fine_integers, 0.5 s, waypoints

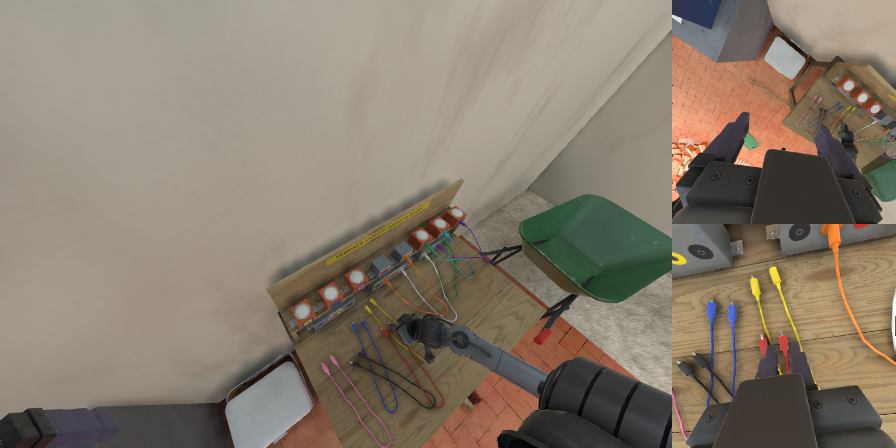R 262 -357 63, 39 0 -92, -1 -100 0, 21. L 321 210 652, 0 0 -100, 38 -92 0, 94. Base. Camera 221 -44 955, 50 -36 -79, -58 -81 0
26224,-35653,6284,30773,-209,6303,2055,32113,21009,65248,30779,6114,62,9400,0,0,0

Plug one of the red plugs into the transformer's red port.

26334,-35588,1707,30762,-218,6317,2048,32120,21023,65256,30780,6114,63,9400,-10,-3,-4
